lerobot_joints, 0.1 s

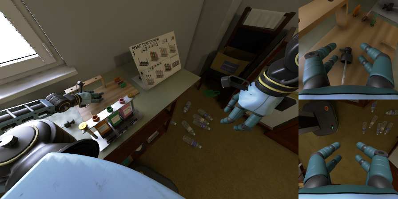R joints 104 45 -80 115 -72 104 -97, 387 -135 240, 0 -1 -100, 99 -17 0, 36, tips 19 -26 131, 19 26 131, -19 26 131, -19 -26 131. L joints 88 129 -117 123 -121 14 -66, 363 528 46, 78 10 -62, 19 -98 8, 55, tips 19 36 131, 19 -35 131, -19 -35 131, -19 35 131. Torso joints 596. Base. Camera 121 35 531, 57 28 -77, 44 -90 0
{"right_j1.pos": 104.2, "right_j2.pos": 44.7, "right_j3.pos": -80.0, "right_j4.pos": 115.1, "right_j5.pos": -72.0, "right_j6.pos": 103.7, "right_j7.pos": -96.9, "right_grip.pos": 32, "right_thumb_x.pos": 18.7, "right_thumb_y.pos": -26.0, "right_thumb_z.pos": 131.4, "right_index_x.pos": 18.6, "right_index_y.pos": 26.4, "right_index_z.pos": 130.9, "right_middle_x.pos": -18.6, "right_middle_y.pos": 25.9, "right_middle_z.pos": 131.2, "right_ring_x.pos": -18.6, "right_ring_y.pos": -25.9, "right_ring_z.pos": 131.0, "left_j1.pos": 88.0, "left_j2.pos": 128.8, "left_j3.pos": -117.2, "left_j4.pos": 123.1, "left_j5.pos": -121.1, "left_j6.pos": 14.3, "left_j7.pos": -65.8, "left_grip.pos": 49, "left_thumb_x.pos": 18.8, "left_thumb_y.pos": 36.0, "left_thumb_z.pos": 131.2, "left_index_x.pos": 18.6, "left_index_y.pos": -35.4, "left_index_z.pos": 130.9, "left_middle_x.pos": -18.6, "left_middle_y.pos": -35.0, "left_middle_z.pos": 131.1, "left_ring_x.pos": -18.6, "left_ring_y.pos": 35.1, "left_ring_z.pos": 131.0, "t1.pos": 595.8, "forward.pos": 0.0, "left.pos": 0.0, "turn_left.pos": 0.0}

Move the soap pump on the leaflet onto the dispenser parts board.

{"right_j1.pos": 104.1, "right_j2.pos": 44.8, "right_j3.pos": -80.0, "right_j4.pos": 115.2, "right_j5.pos": -72.0, "right_j6.pos": 103.7, "right_j7.pos": -96.9, "right_grip.pos": 33, "right_thumb_x.pos": 18.8, "right_thumb_y.pos": -26.0, "right_thumb_z.pos": 131.4, "right_index_x.pos": 18.6, "right_index_y.pos": 26.5, "right_index_z.pos": 130.8, "right_middle_x.pos": -18.6, "right_middle_y.pos": 24.9, "right_middle_z.pos": 130.6, "right_ring_x.pos": -18.6, "right_ring_y.pos": -25.9, "right_ring_z.pos": 131.0, "left_j1.pos": 80.8, "left_j2.pos": 131.2, "left_j3.pos": -109.6, "left_j4.pos": 126.7, "left_j5.pos": -114.2, "left_j6.pos": 13.7, "left_j7.pos": -68.9, "left_grip.pos": 50, "left_thumb_x.pos": 18.8, "left_thumb_y.pos": 36.2, "left_thumb_z.pos": 131.2, "left_index_x.pos": 18.6, "left_index_y.pos": -36.0, "left_index_z.pos": 130.8, "left_middle_x.pos": -18.6, "left_middle_y.pos": -35.0, "left_middle_z.pos": 130.8, "left_ring_x.pos": -18.6, "left_ring_y.pos": 35.0, "left_ring_z.pos": 130.5, "t1.pos": 595.8, "forward.pos": 0.0, "left.pos": 0.0, "turn_left.pos": 0.0}
